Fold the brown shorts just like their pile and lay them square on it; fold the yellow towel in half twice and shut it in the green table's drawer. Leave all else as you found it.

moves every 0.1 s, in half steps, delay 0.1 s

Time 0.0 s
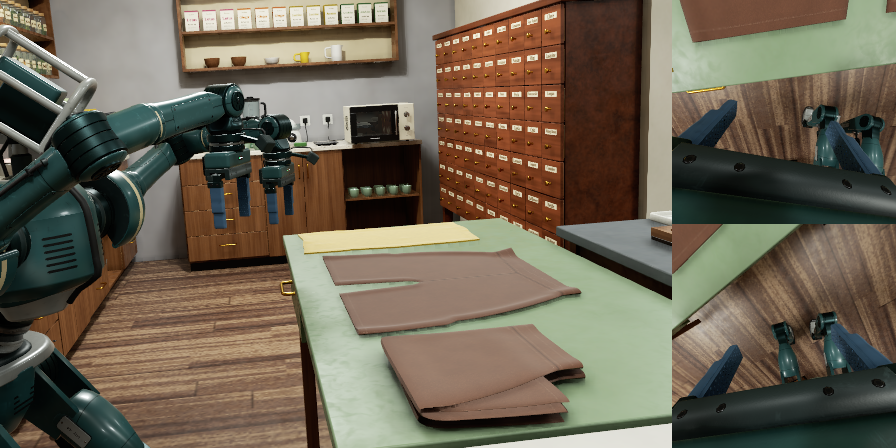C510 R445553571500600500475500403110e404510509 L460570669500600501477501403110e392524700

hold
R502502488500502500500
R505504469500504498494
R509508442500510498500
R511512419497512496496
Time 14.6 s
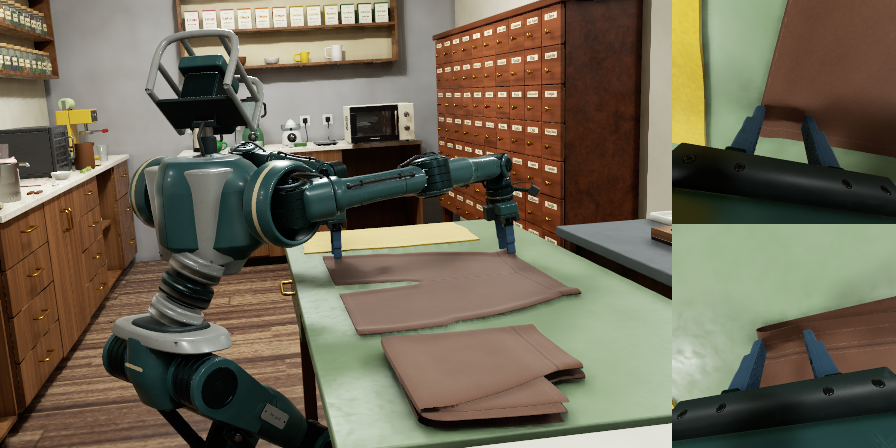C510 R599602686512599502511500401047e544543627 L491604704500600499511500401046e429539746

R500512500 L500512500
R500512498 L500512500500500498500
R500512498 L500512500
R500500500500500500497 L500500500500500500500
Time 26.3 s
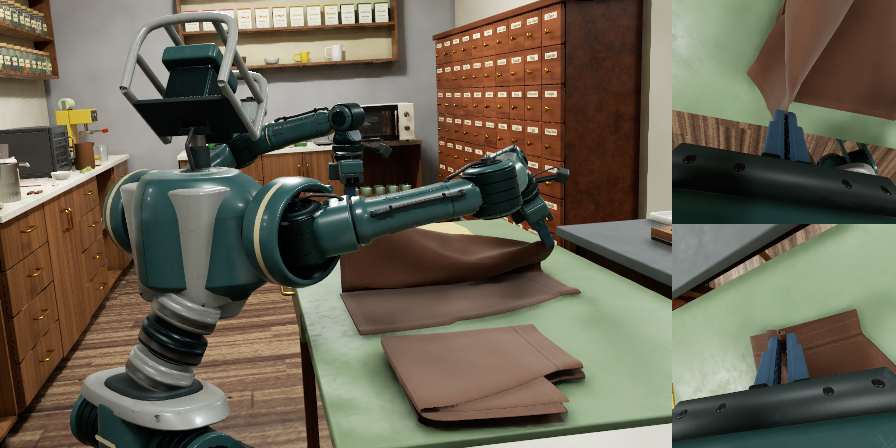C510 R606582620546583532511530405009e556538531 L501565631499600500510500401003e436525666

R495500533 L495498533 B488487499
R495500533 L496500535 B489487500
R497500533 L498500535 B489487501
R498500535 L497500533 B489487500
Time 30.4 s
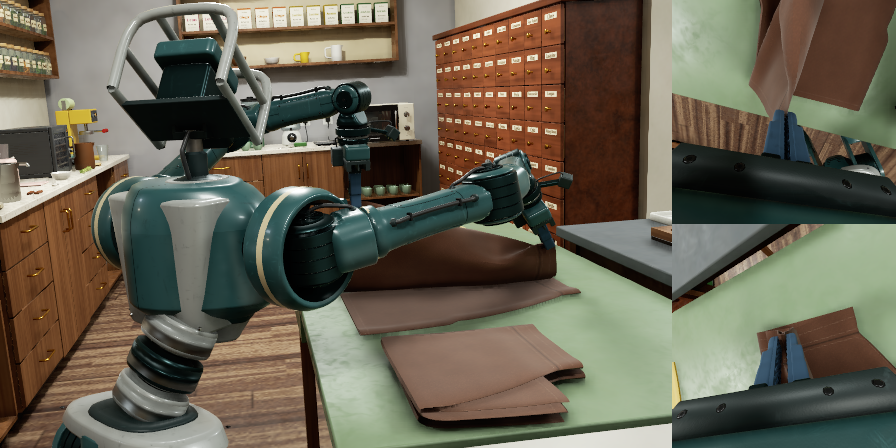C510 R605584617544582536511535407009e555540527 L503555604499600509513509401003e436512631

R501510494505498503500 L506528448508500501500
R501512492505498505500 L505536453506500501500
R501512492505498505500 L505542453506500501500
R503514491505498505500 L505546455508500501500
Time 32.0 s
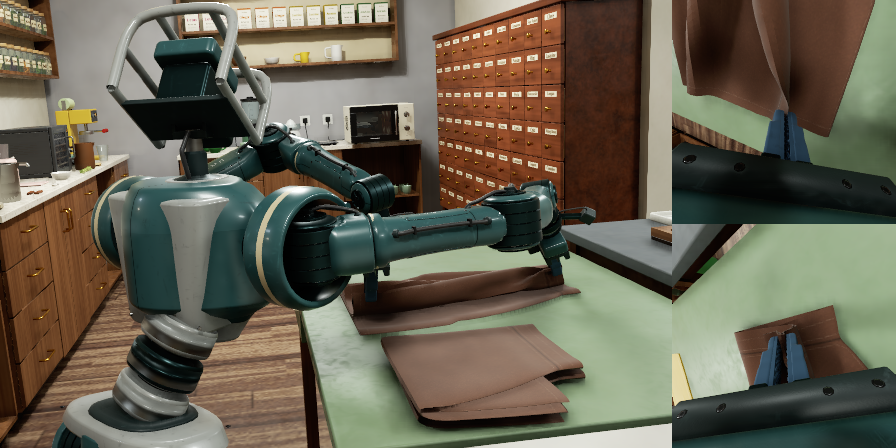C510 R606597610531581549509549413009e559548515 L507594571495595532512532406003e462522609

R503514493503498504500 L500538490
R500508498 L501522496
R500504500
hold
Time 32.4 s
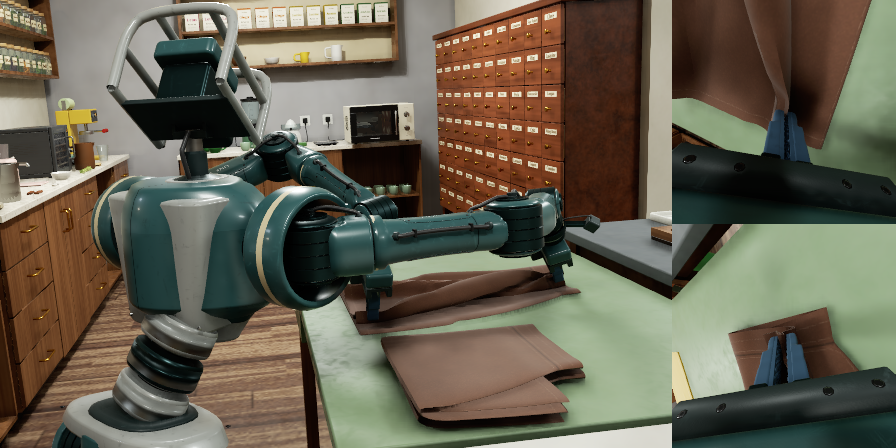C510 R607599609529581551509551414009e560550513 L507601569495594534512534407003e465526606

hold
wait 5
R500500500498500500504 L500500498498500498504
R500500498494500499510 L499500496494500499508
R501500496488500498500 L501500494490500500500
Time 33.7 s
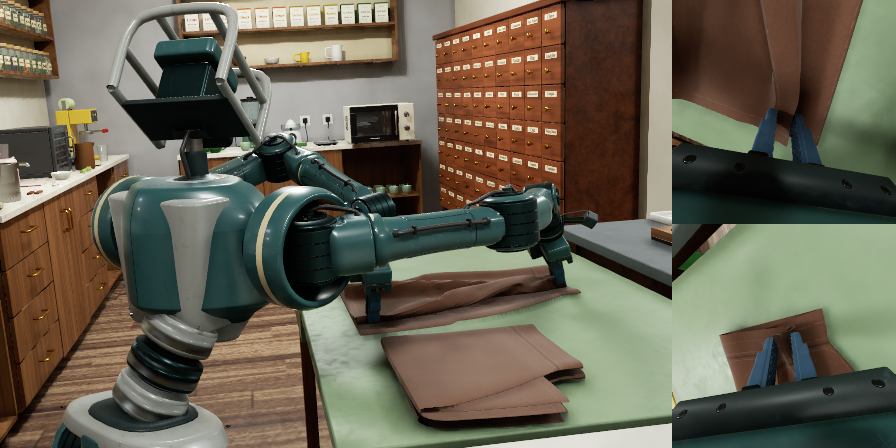C510 R607600608530586542510541409019e559548517 L508601567496597525512526404019e464527609

R501500492484500499507 L501500494486502498507
R503500491484500499500 L501500492486502498500
R501500494482500499507 L501500492486500498507
R501500494481500497500 L501500492488500498500
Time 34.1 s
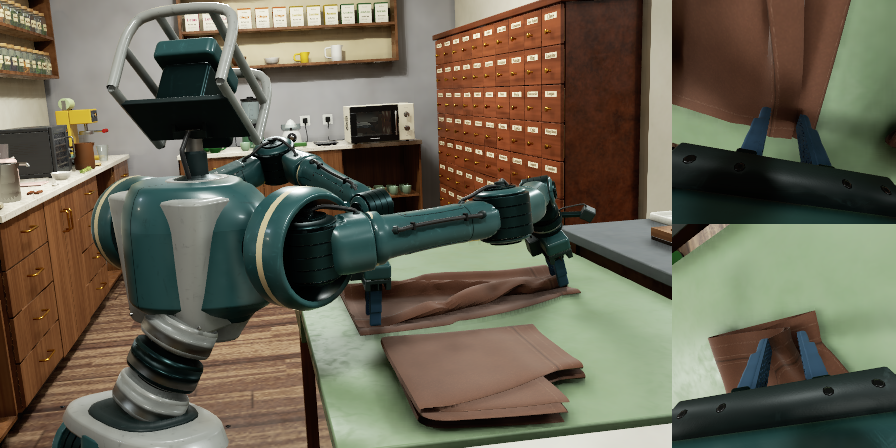C510 R607599607530590531510529405033e557547522 L508602566498599515512515402033e463529614

R501498494483500497504 L501500492488500498504
R501498494486500498500 L501500494488500498500
R501500496490500500500 L501500496492500499500
L502500498496500499500
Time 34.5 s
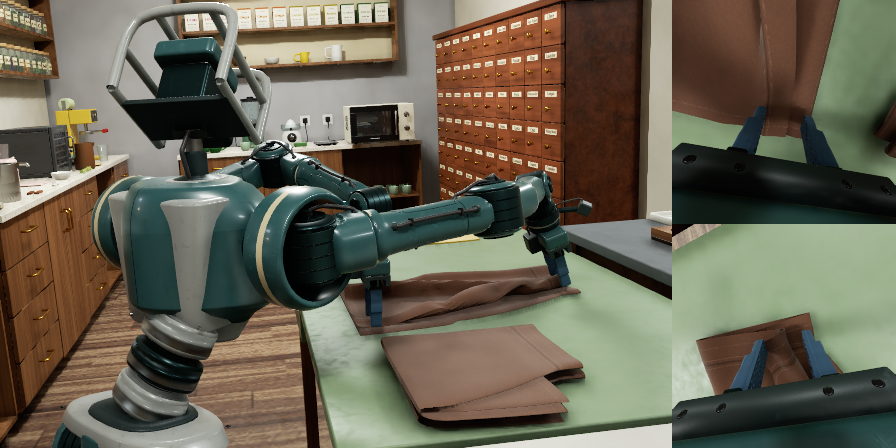C510 R608599605532593520511517402044e555545528 L508602564499600506512506401044e461531617

hold
hold
hold
L500500502496500501500
L498500502492500499500
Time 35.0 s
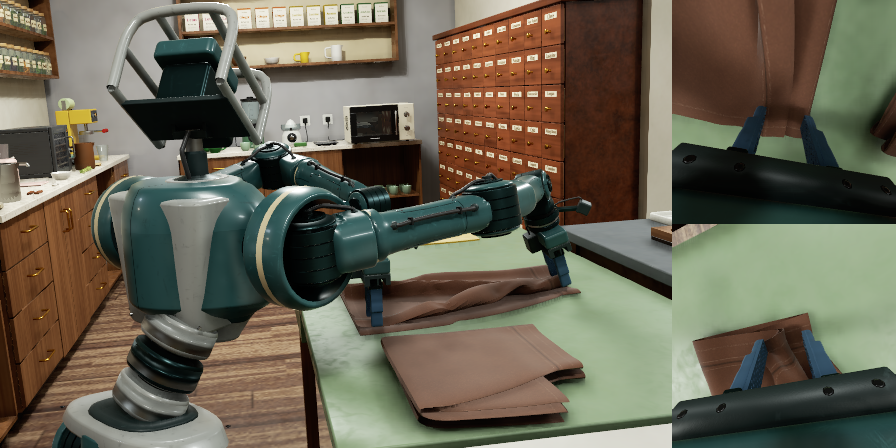C510 R608599605532593518511515402044e555545529 L508602564500600504512504401044e461532618

L499502504488500498500
L499502506486500498500e484508525
L499502506484500499500
L499502506484498499500
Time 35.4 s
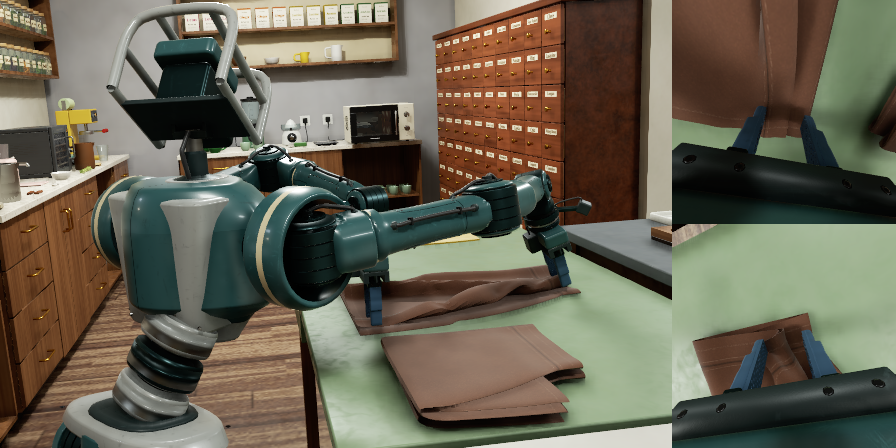C510 R608599605532593518511516402044e555545529 L508602565501600496512496401044e458534622

L501502504486498498500
L500502502490500500500
hold
L500500502498500500500
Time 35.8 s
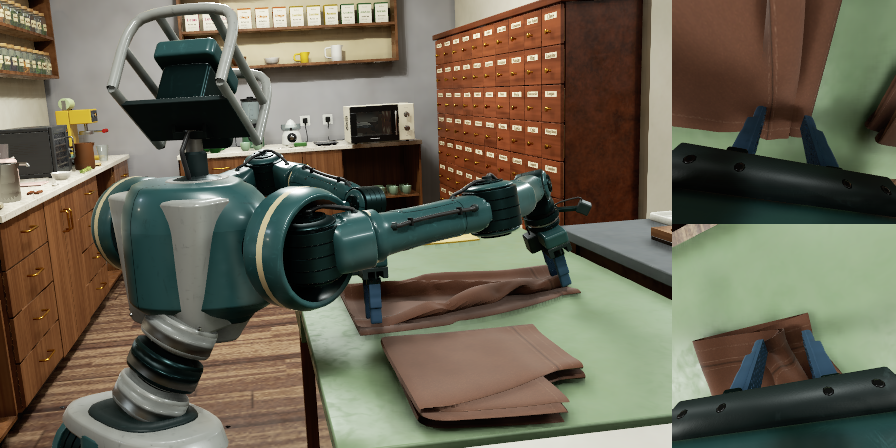C510 R608599605532593518511516402044e555545529 L508602566502599486513486402044e455537627

hold
L500500500
hold
hold
L500502500
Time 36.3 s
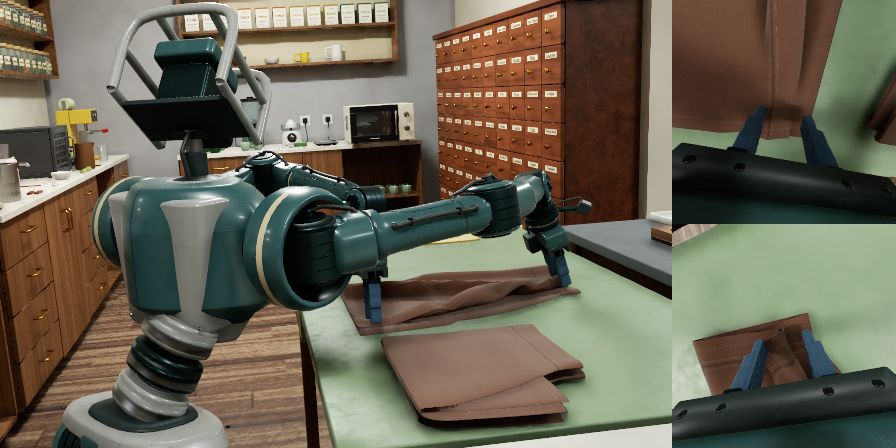C510 R608599605532593518511516402044e555545529 L508602566502599485513485402044e455537627

hold
L500504500
hold
L500504500
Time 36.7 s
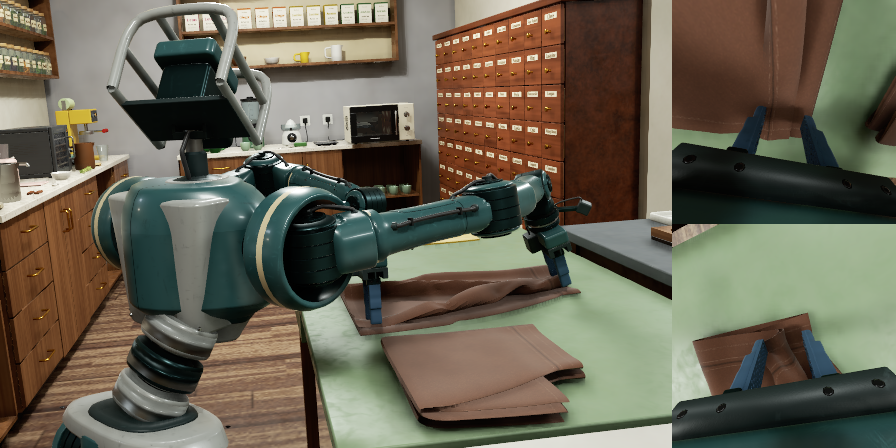C510 R608599605532593518511516402044e555545529 L508603566502599485513485402044e455537627

L501502494
L502502488
L501502484
L501504482
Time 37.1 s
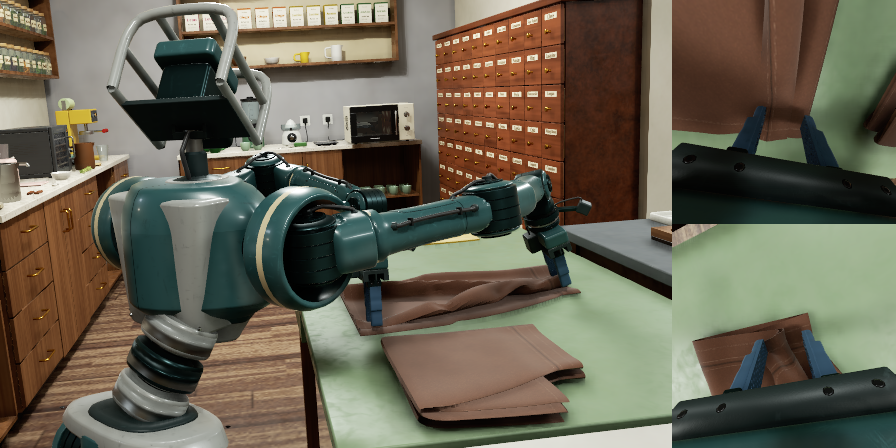C510 R608599605532593518511516402044e555545529 L508603564502599485513485402044e456538626

L501504482
L503502483
L503502483
L501502482
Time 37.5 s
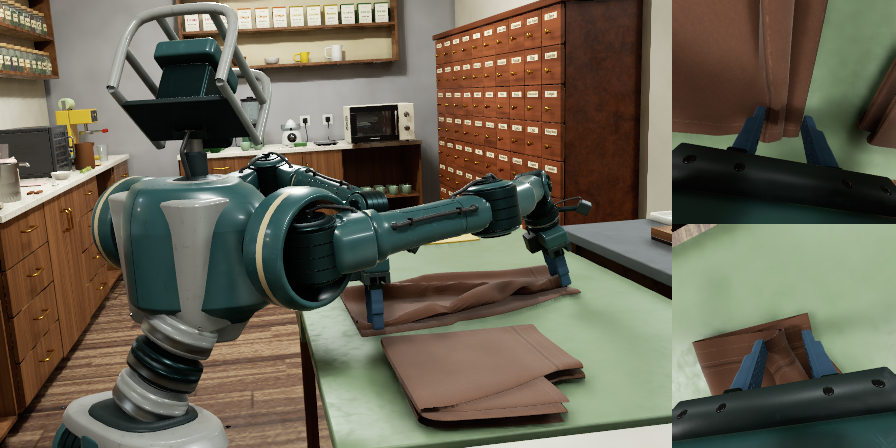C510 R608599605532593518511515402044e555545529 L509604561502599485513485402044e458538624

L501502482
L501502482
L501502482
L501502482
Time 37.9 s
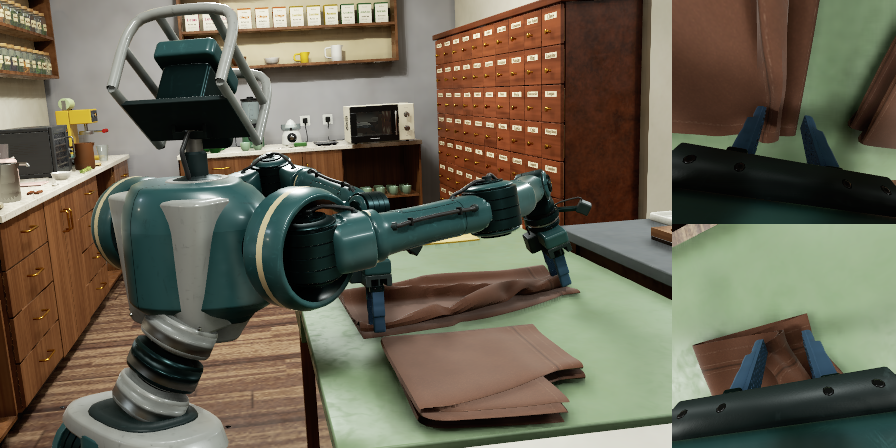C510 R608599605532593518511515402044e555545529 L509604557502599485513485402044e460538622

L501502482
L503502481
L503502481
L501502484
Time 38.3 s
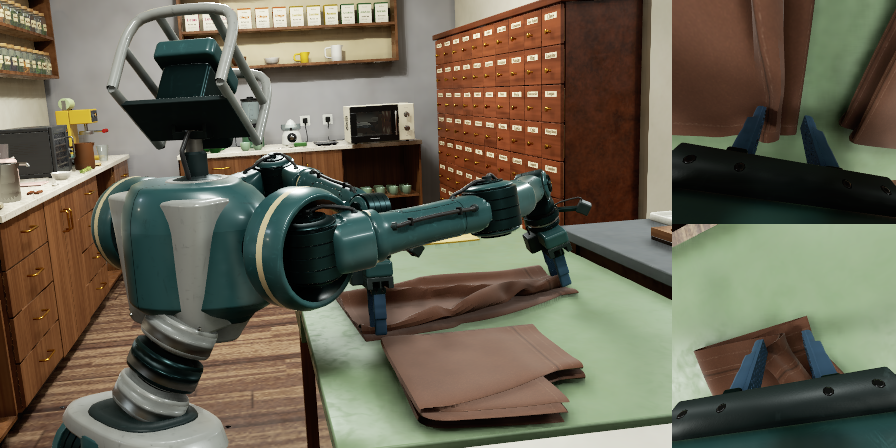C510 R608599605532593518511515402044e555545529 L510604553502599485513485402044e461538619

hold
L499502494
hold
L500502498
R500498498500500500496
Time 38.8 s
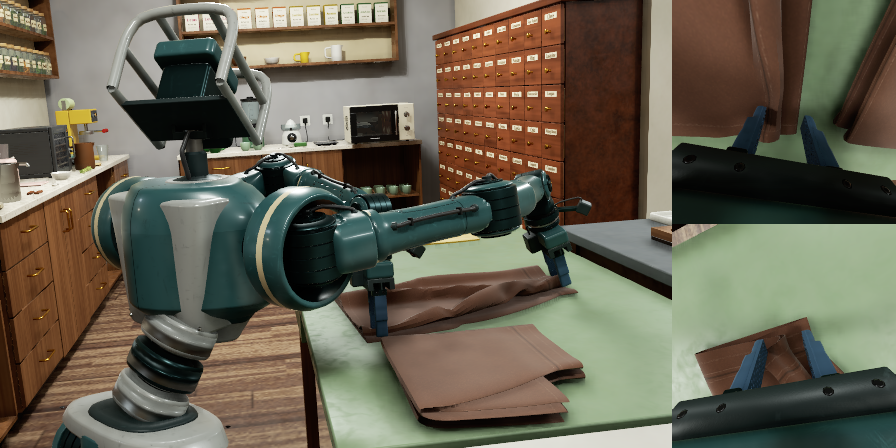C510 R608599605532593518511516402044e555545529 L510604552502599485513485402044e462538618

R493484497498498500500
R487468494494498503493
R474456490493498505500
R461454486493498507492
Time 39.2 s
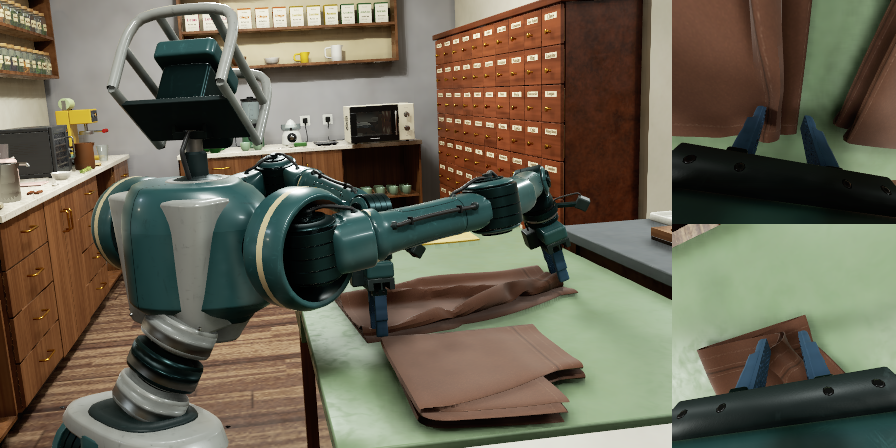C510 R606596604531594517511514402033e555543528 L510604552502599485513485402044e462538618

R448464480491498509500
R438476478490498514493
R427486475490496516500
R421490474490496516493
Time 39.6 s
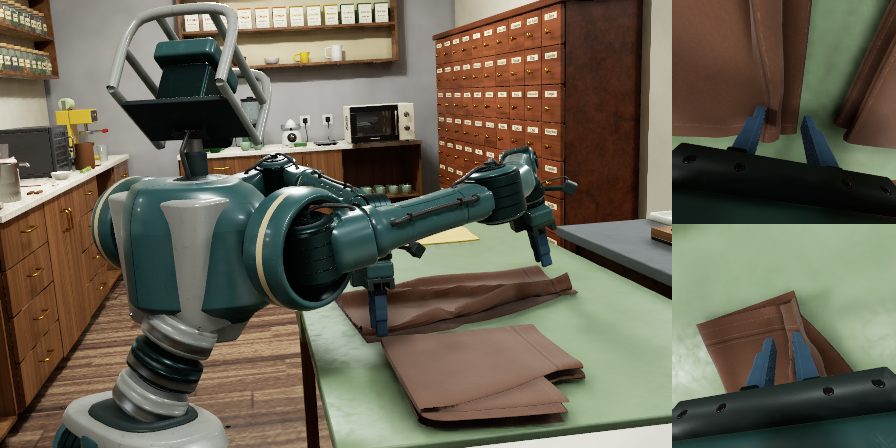C510 R596588601525596512512509401018e556539524 L510604552502599485513485402044e462538618

R421492472490496514500
R421498472490496514500
R425506474492498515500e504494477
R429514475494500515495e505498479
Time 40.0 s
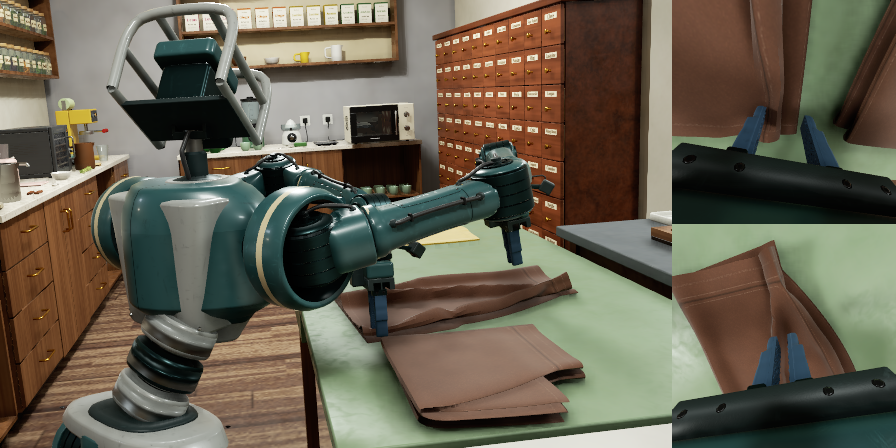C510 R579587595515599506515504401011e557537518 L510604552502599485513485402044e462538618

R429524475494500515500e505504483
R431532475492500515495
R446530478494500513500
R461522484497500509500
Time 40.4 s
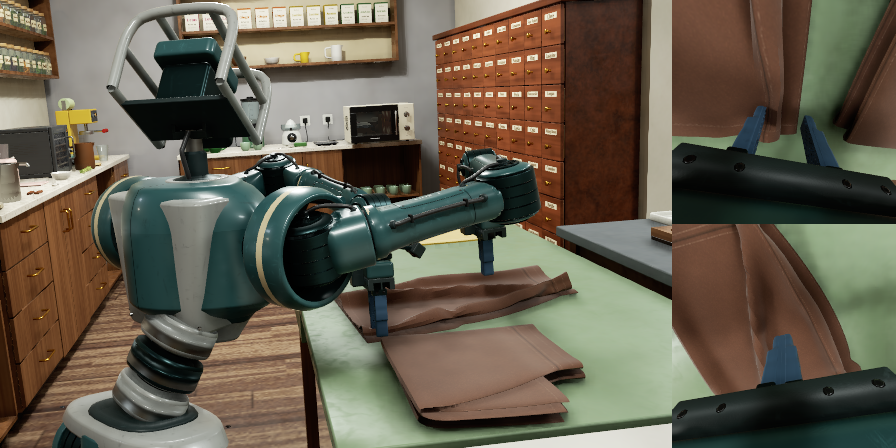C510 R564591590504600501514501401000e558537514 L510604552502599485513485402044e462538618

R480512491499500506500
hold
R500502500
hold
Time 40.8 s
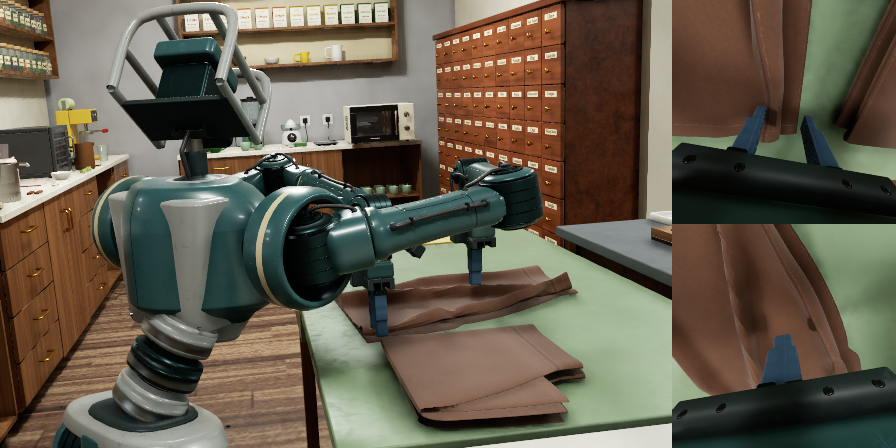C510 R559594588500600500514500401000e559539512 L510604552502599485513485402044e462538618

R500498500500500500510 L500498498
R500490500500500500506 L500486500
R498482502500502498506 L500470500500502500505
R497472505500504498500 L499450504500504500500
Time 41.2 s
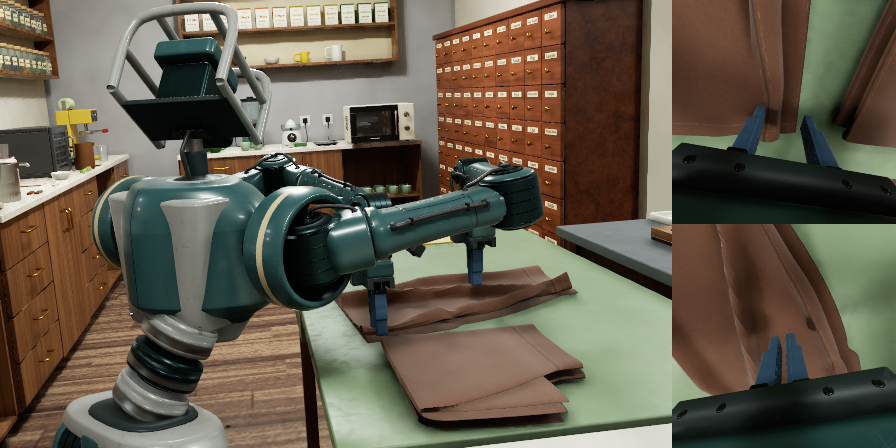C510 R559593588500600500514500401005e559539512 L510603551502599485513485402044e462537618

R497466505500508500509 L497440507502506498508
R497470505500510500500 L497448509502508498500
R495480505500512500507 L497466509502512500503
R493488507500514502500 L500480514502514498500
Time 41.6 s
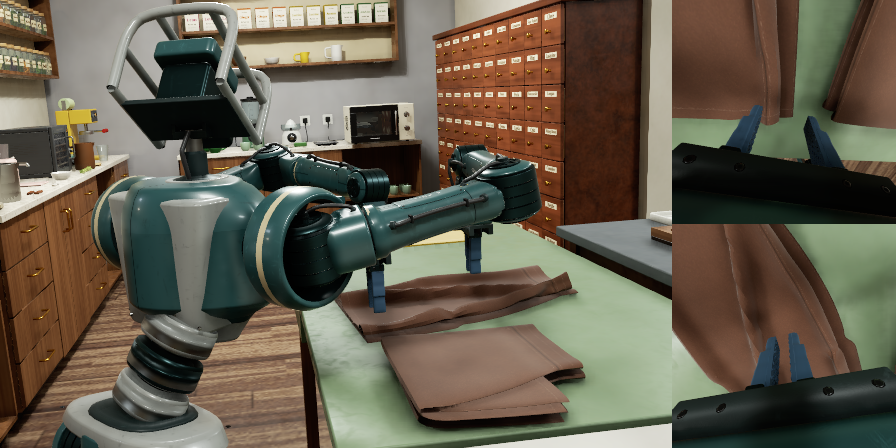C510 R559587588500600500509500400014e558536513 L509592553502599486509485401052e461533618

R493490509500516502507 L499484518502516498504
R491492509500518500500 L498486523502516498500
R489492510500518500507 L498488525502518498504
R487492510500516502500 L497488531502518498500e484490517
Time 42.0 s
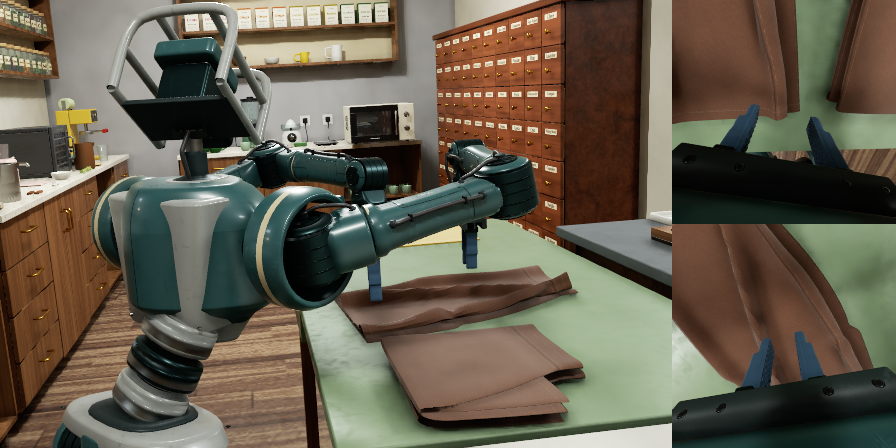C510 R557585590500600500500500400028e557535515 L509588556502599486499486401059e459532620

R488492512500516502507 L495488533502516498504
R486494514500518502500 L496490539503516495500
R486494514500518500507 L497492543503518495504
R484494515502516500500 L495490547502518498500
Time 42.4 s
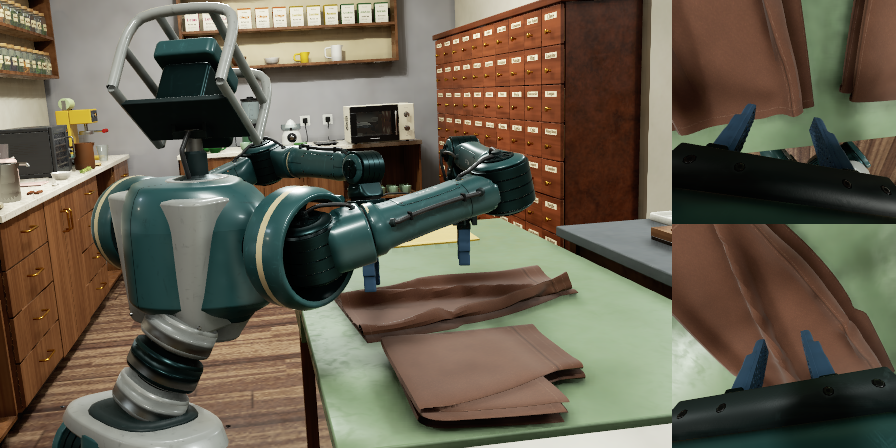C510 R554583593498600500485500401042e557534518 L508585563503599488485488402067e455530625

R484496515502516500506 L496490551502516498504
R482496515500518502500 L495492556502516498500
R481496517500518502507 L495494559502516498503
R479496520500516502500 L494494564502518498500
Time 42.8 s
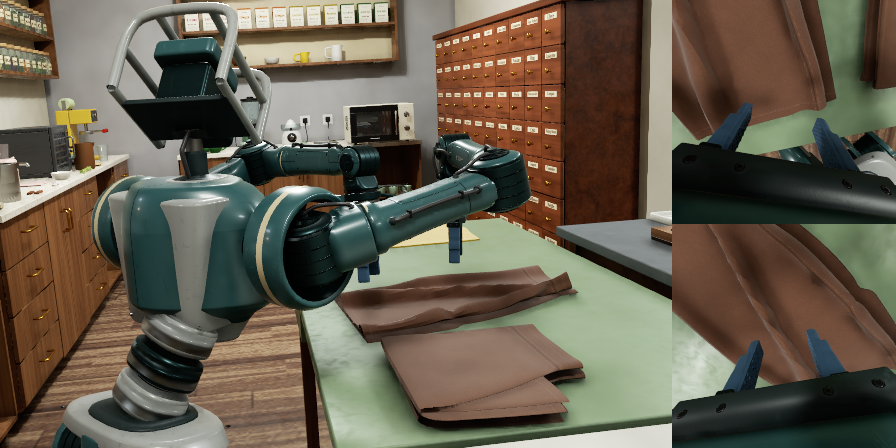C510 R551582596498600501473501404055e556533520 L507583574504599489472490404075e450531631

R479496520500516502507 L495494568502518498504
R477496520500518500500 L495494572504516497500
R475496520500518500507 L494494576504516497504
R475498522500516502500 L492496578502516498500e456502529
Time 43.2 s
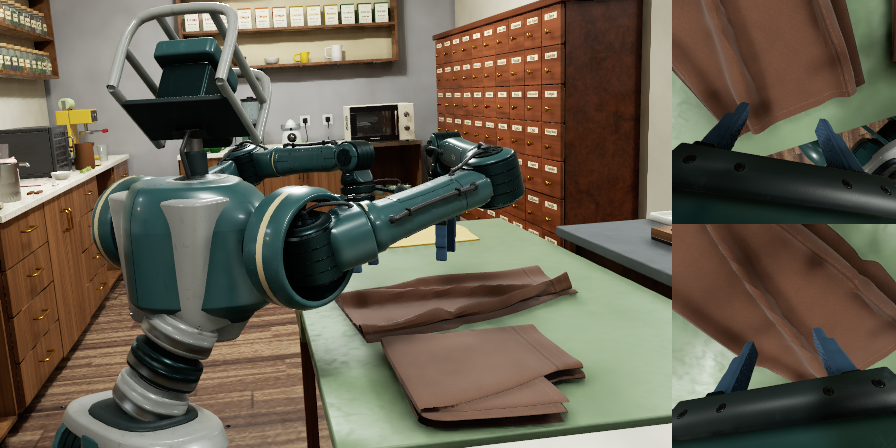C510 R546581600498600501461500408069e554532524 L506582589504599490460492409082e442533637

R476498524502516502507 L493496582502516498504
R474498525502518500500e489490520 L494496586501518496500
R472498525500518500507e486488525 L494496590501518496504
R472498525500516502500 L493498596504516497500
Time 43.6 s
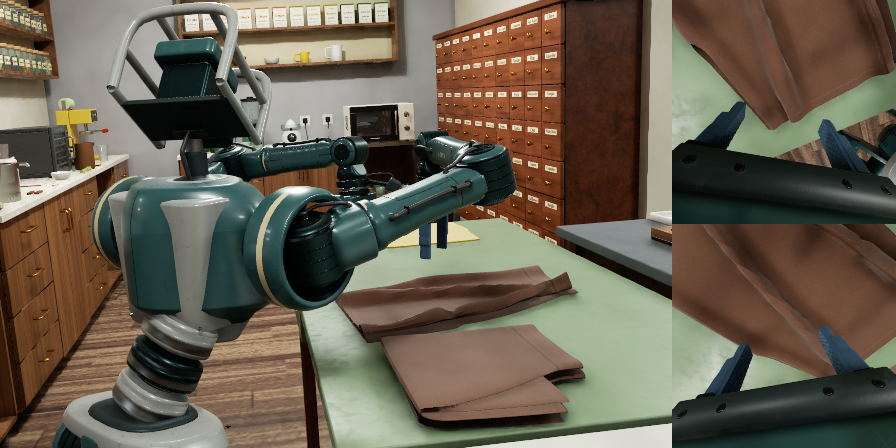C510 R541581605497600503449501414083e552531529 L504581606505599490449494414090e434534643

R470500525500516502506 L494498598504516497504
R470498527500518502500 L494498600502518498500
R468500527500518500504 L492500601502516498500
R473500523502514500500 L494500586502514498500
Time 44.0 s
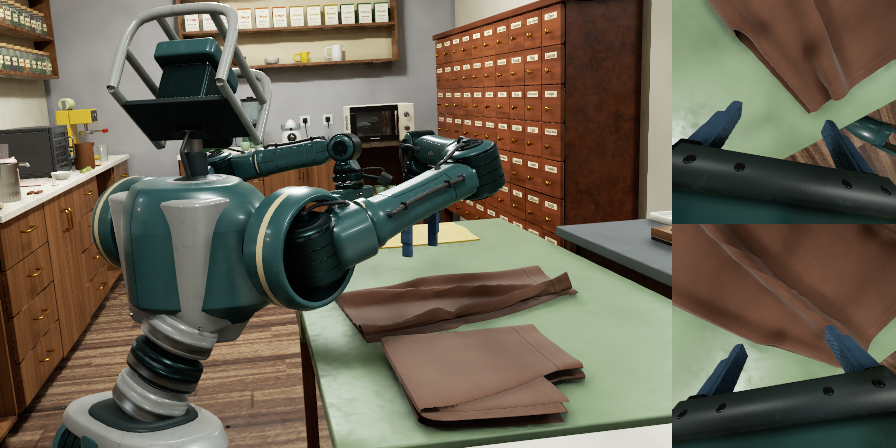C510 R534580610497600503439500421096e549530535 L502581627506599491438497421098e426537647

R481500517502510500500 L494500564502510498500e483496505
L497500533e488492502
R496500503 Le496498501
L500500500502500500500
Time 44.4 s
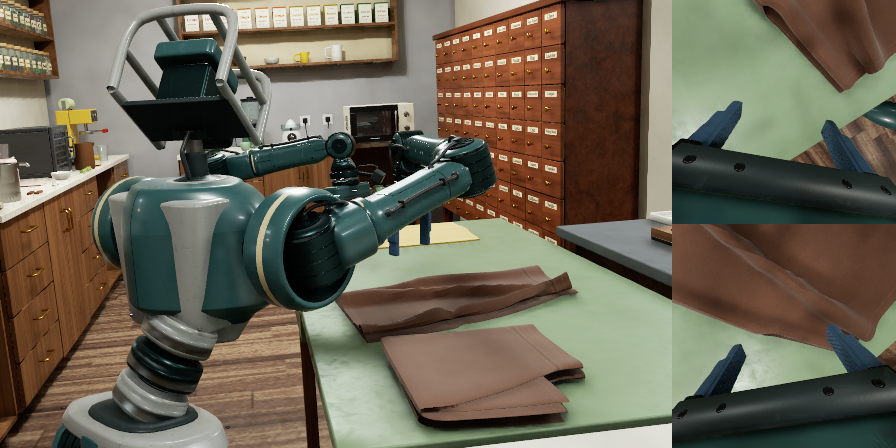C510 R530581614497600504433501426100e547529538 L501581640507599491433498426098e423537649

hold
L500498500
hold
hold
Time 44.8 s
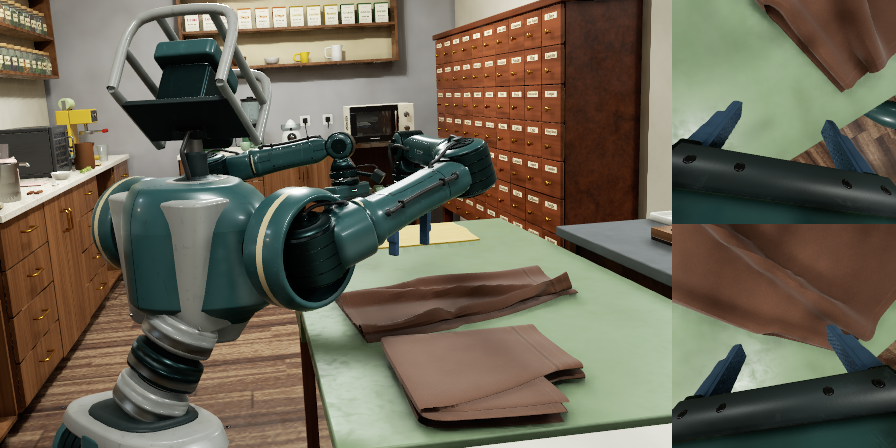C510 R530580614497600504433501426100e547529538 L500581641507599492433499426098e423538649

B501502497
B502506488
B504512474
B506518461
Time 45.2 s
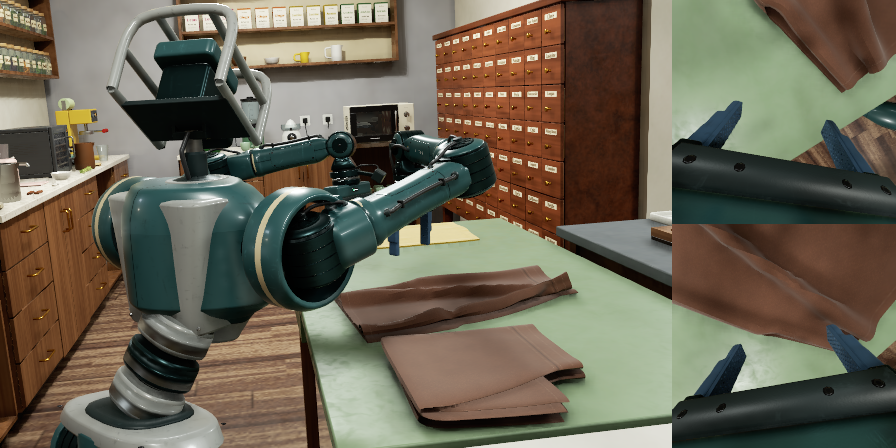C510 R531580614497600504432501427100e546529538 L502581641507599492432499427098e424538650

B509524449
B511528439
B512532431
B513534427
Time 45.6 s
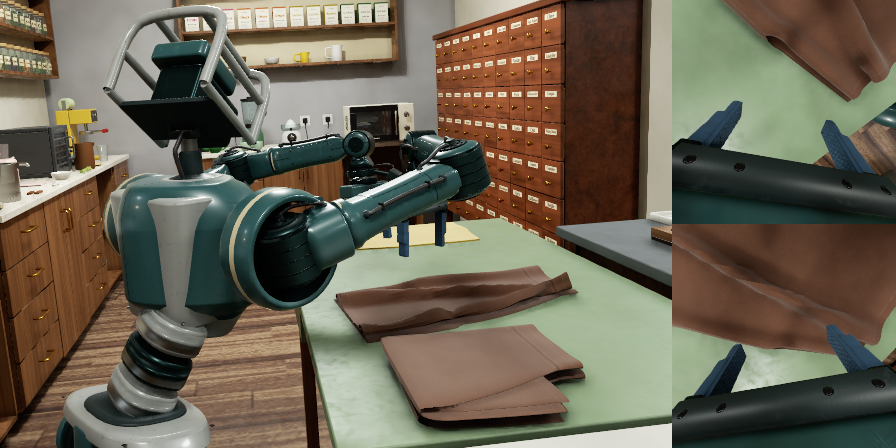C510 R537580608498600504422501437100e542529530 L512581639506599491422499437098e437538658

B514535425
B514534425
B513533428
B512530434
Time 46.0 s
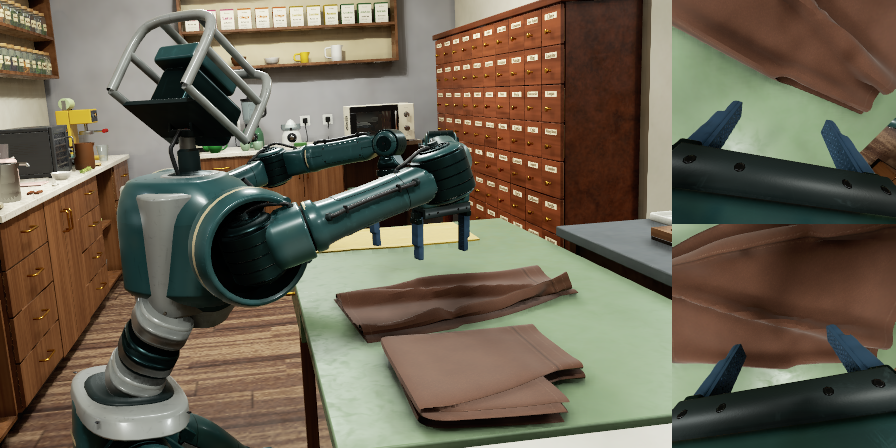C510 R546581597499600505410501455100e534530521 L528581633503599490410499456098e458538669

R500500500 L500500500 B510527441
B508522451
B506517464
B504511477
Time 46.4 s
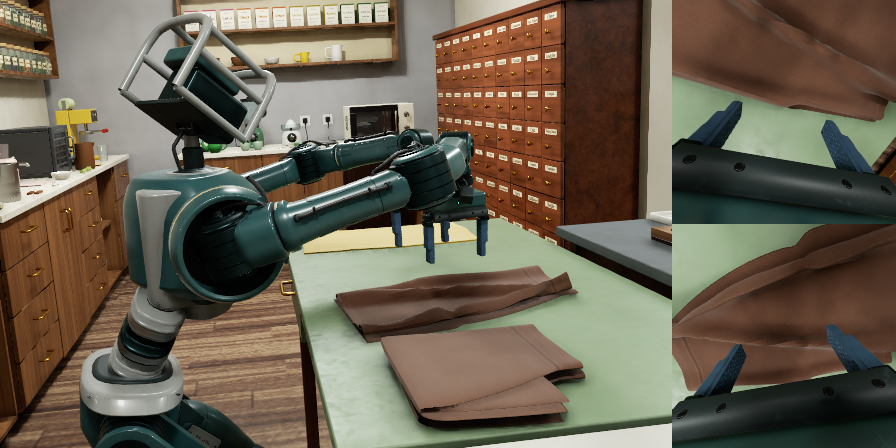C510 R551581588499600505404501472100e525530514 L540581626501599489404499472098e477538673

hold
hold
hold
R498512498 L500512498 B500501499
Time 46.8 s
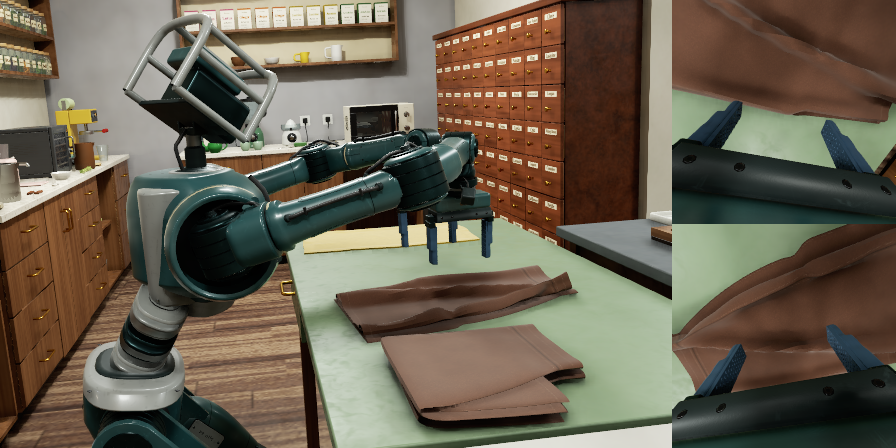C510 R552581585500600505403501476100e523530513 L542581624501599489403499476098e482538674

R495526497 L501526496
R491542493 L503542491
R488552490 L502552489
R488560488 L502560489
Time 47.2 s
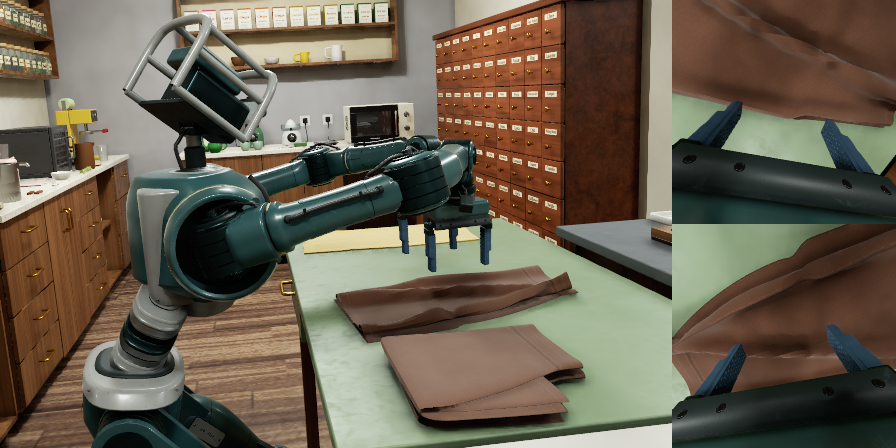C510 R551585585500600505403501476100e524532512 L542586623501599489403499477098e482540674

R490558489502502500500 L502558489
R491548491 L501546492
R493532493 L501532494
R496516499 L501516496
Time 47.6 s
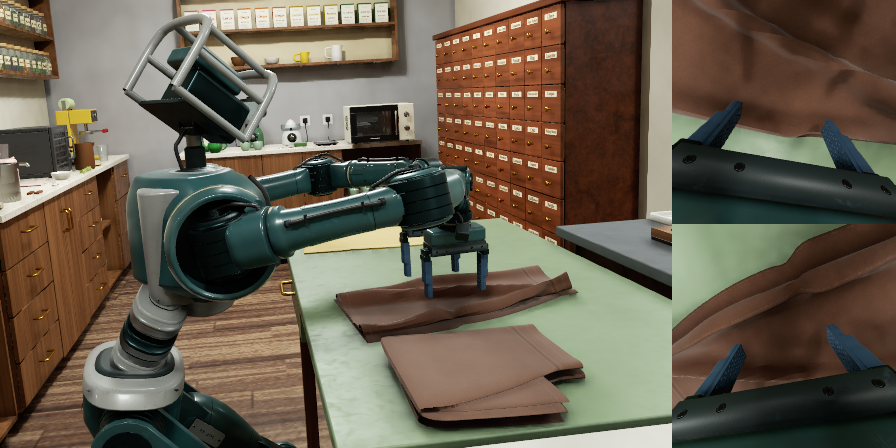C510 R548597582500600505403501477100e524537508 L543598621501599490403498477098e483546674

hold
R500500500
hold
L500502500
R500504500 L500506500
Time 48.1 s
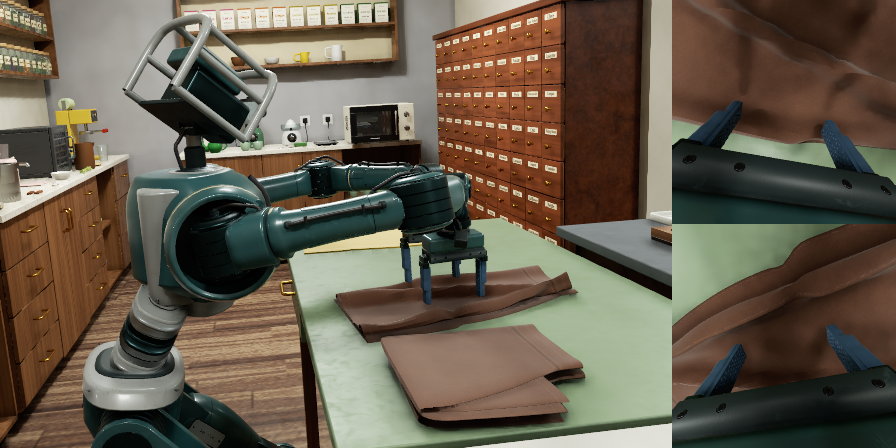C510 R548599582500600505403501477100e525538508 L543600621501599490403499477098e484547673

R500510500 L500510500
R500514500500500502500 L500512500e500498500
R500512500 L500512502
R500512500 L500510500
